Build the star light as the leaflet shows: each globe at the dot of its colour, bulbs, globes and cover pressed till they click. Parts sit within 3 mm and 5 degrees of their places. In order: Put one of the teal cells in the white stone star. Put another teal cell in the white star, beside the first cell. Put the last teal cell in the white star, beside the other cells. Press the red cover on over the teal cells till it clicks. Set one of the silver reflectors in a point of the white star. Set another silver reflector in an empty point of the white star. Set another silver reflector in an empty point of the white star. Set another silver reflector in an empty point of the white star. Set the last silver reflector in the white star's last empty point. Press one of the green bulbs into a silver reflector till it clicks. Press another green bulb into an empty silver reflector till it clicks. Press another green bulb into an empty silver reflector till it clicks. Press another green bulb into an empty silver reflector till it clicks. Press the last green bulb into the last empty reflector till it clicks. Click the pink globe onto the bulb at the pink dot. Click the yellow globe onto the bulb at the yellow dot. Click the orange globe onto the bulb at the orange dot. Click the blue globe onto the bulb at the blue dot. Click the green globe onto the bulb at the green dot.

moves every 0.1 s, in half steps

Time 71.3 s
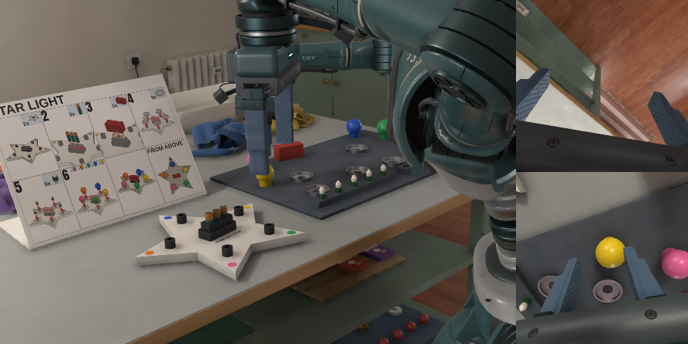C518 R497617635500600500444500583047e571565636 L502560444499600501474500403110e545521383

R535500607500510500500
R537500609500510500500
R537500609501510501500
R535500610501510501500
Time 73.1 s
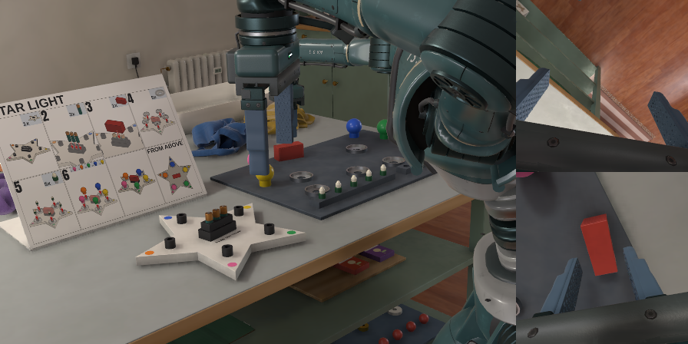C518 R515623687500600500459500591047e570565636 L502560444499600500474500403110e544521383

R501554499
R500550500
R499536499
R500518500
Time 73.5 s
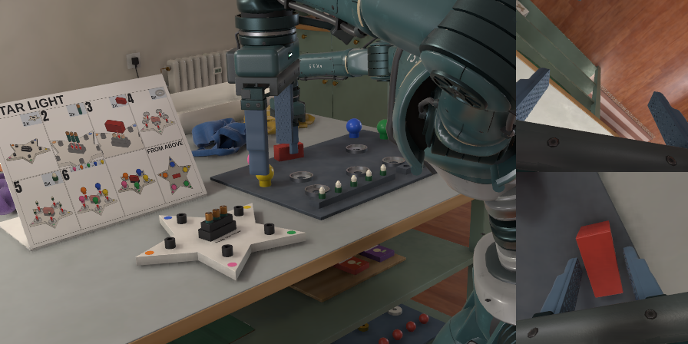C518 R515632686500600500459500591047e569568635 L502560444499600500474500403110e544521383

R500508500
hold
hold
hold
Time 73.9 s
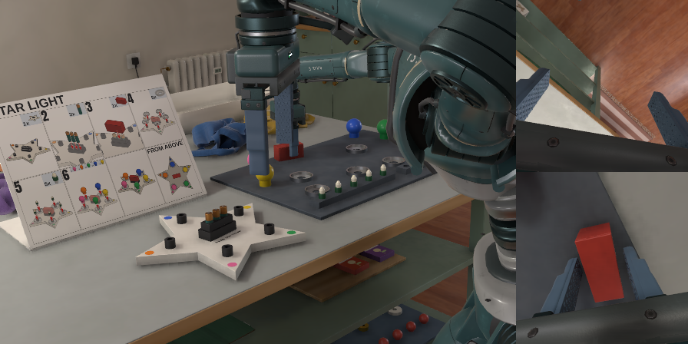C518 R515634686500600500459500591047e569569635 L502560444499600500474500403110e544521383

R500498500500502500460
R500498500500502500460
R500500500500500500460
R500500500500500500466
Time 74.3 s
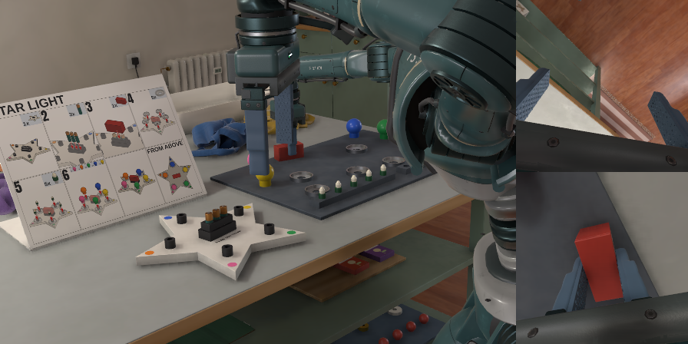C518 R515634686500600500460500592031e569569635 L502560444499600500474500403110e544521383

hold
hold
R500496500
R500478500500498500500
R501452499500496500500
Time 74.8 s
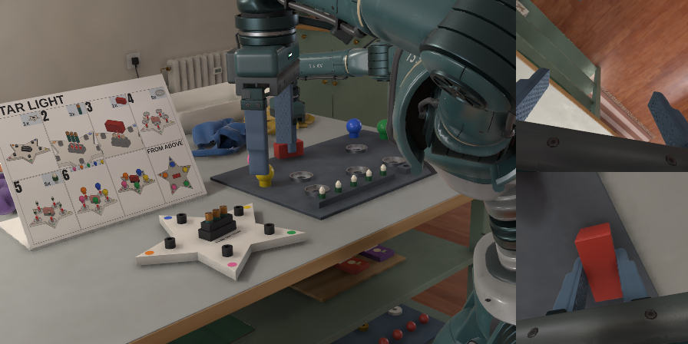C518 R515631686500600500459500591030e569568635 L502560444499600500474500403110e544521383

R498426490497492500500
R493412475497492500500
R482424446497490500500
R474446418496490499500
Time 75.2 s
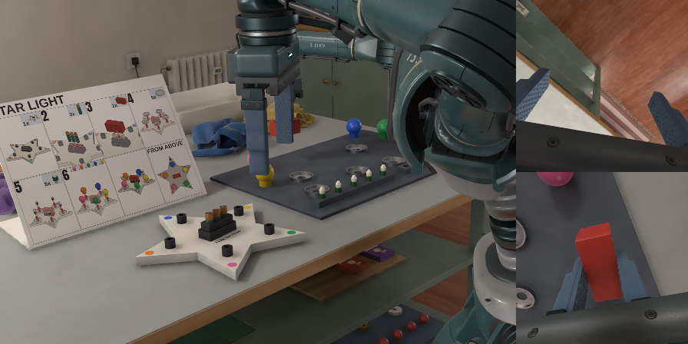C518 R512614678500600499453501588030e574563637 L502560444499600500474500403110e544521384

R466472400496490499500
R466492391496490499500
R464502387496490499500
R464502387496490499500
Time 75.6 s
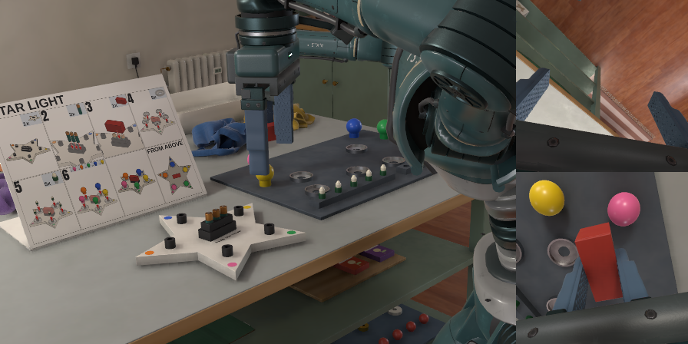C518 R505612655501600497447503585030e577563638 L502560444499600500474500403110e544521384

R463500386496490499500e481500497
R463500389496490499500
R463500389496490499500
R465502390496490499500
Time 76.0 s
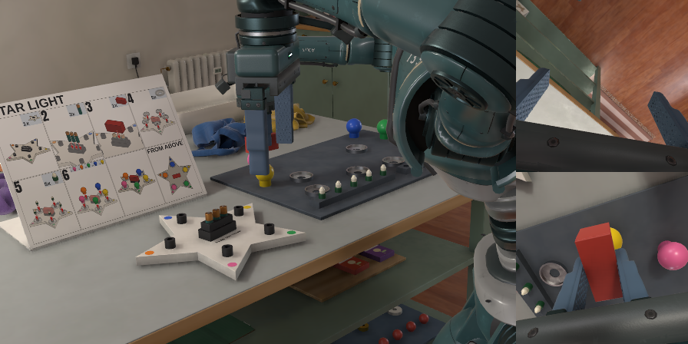C518 R497612632502600495441506580030e571564637 L502560444499600500474500403110e545521384

R465500390496490499500
R465500390496490499500
R463500389496490499500
R465500390496490499500
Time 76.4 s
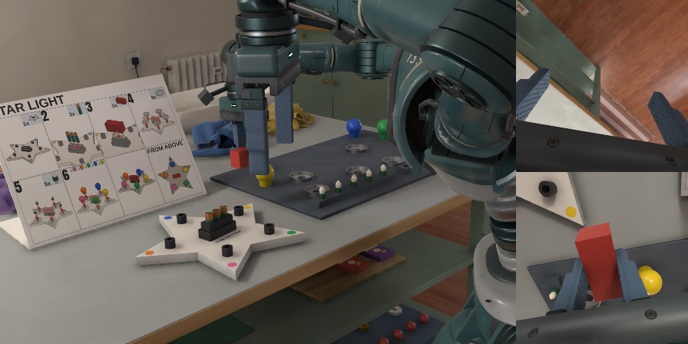C518 R489612608504600492435508575030e561566633 L502560444499600500474500403110e545521384

R465500390497490500500
R465500390497490500500
R463498389497490500500
R465498390496490499500
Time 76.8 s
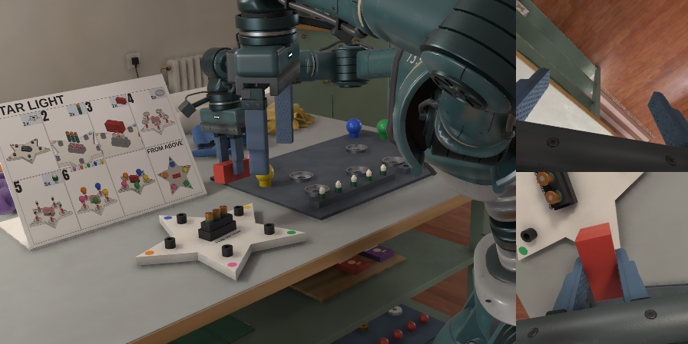C518 R481612585505599491430510570030e547568625 L502560444499600500474500403110e545521384

R466500394497490500500
R469504402497490500500
R475506423497492500500
R483508447
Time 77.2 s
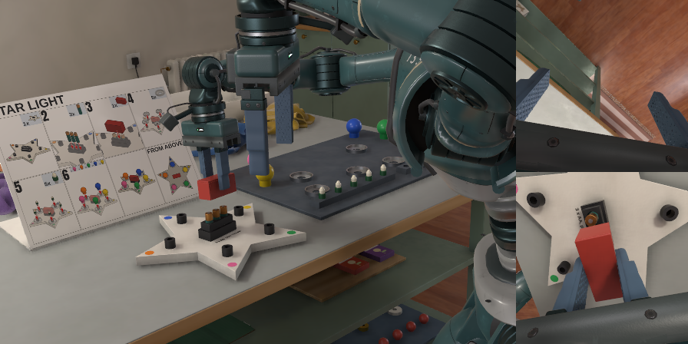C518 R476613567506599489425511566030e535570614 L502560444499600500474500403110e545521384

R491510471499498501500
R495512488
R498512496
R500508500
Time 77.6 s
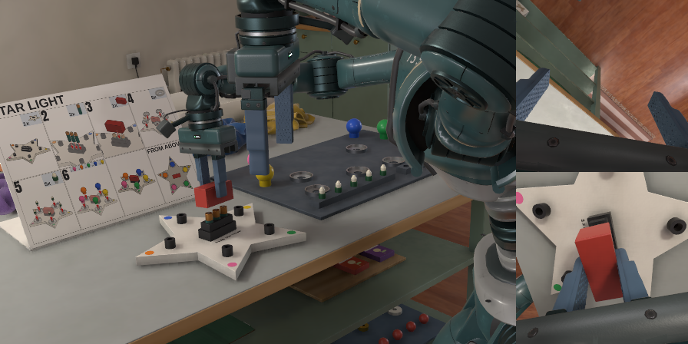C518 R475615563505599489425511565030e533571611 L502560444499600500474500403110e545521384

R501504501
hold
hold
hold
R500518500
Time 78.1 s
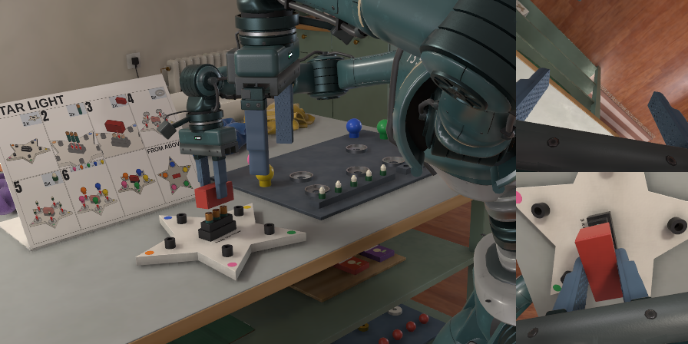C518 R475616563505599489425511565030e533571611 L502560444499600500474500403110e545521384

R501536499
R501534499
R500518500
R500508500
